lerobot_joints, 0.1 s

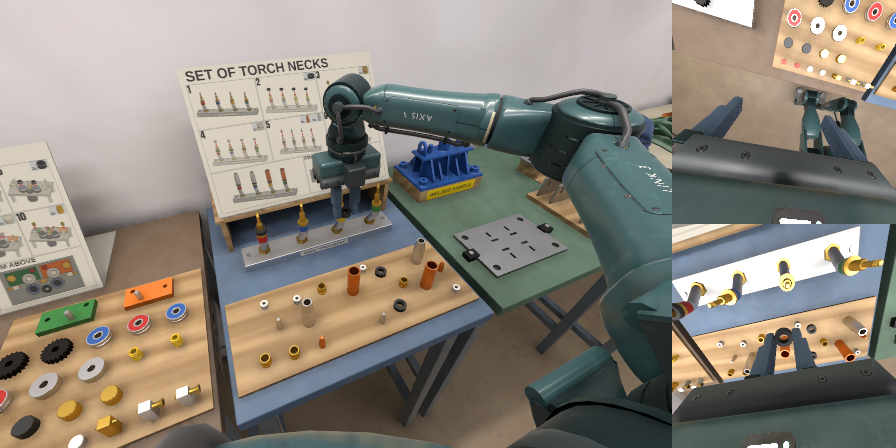R joints 92 44 -91 87 -88 91 -135, 518 -237 955, -1 0 -100, -2 -100 0, 23. L joints 5 107 11 124 113 -94 36, 314 364 1067, 0 0 -100, 0 -100 0, 110. Torso joints 378. Base. Head -24 41. Camera 106 -34 1314, 69 -31 -65, -41 -91 0
{"right_j1.pos": 91.7, "right_j2.pos": 43.8, "right_j3.pos": -90.7, "right_j4.pos": 87.1, "right_j5.pos": -88.3, "right_j6.pos": 90.8, "right_j7.pos": -135.3, "right_grip.pos": 21, "left_j1.pos": 4.9, "left_j2.pos": 106.9, "left_j3.pos": 11.4, "left_j4.pos": 124.3, "left_j5.pos": 113.2, "left_j6.pos": -93.6, "left_j7.pos": 36.0, "left_grip.pos": 100, "t1.pos": 377.9, "forward.pos": 0.0, "left.pos": 0.0, "turn_left.pos": 0.0, "pan.pos": -24.0, "tilt.pos": 40.9}

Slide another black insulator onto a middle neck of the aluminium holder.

{"right_j1.pos": 92.8, "right_j2.pos": 39.5, "right_j3.pos": -90.1, "right_j4.pos": 75.6, "right_j5.pos": -88.3, "right_j6.pos": 92.2, "right_j7.pos": -142.5, "right_grip.pos": 13, "left_j1.pos": 5.0, "left_j2.pos": 106.9, "left_j3.pos": 11.4, "left_j4.pos": 124.3, "left_j5.pos": 113.2, "left_j6.pos": -93.6, "left_j7.pos": 36.0, "left_grip.pos": 100, "t1.pos": 377.9, "forward.pos": -0.1, "left.pos": -0.1, "turn_left.pos": 0.0, "pan.pos": -24.0, "tilt.pos": 40.9}
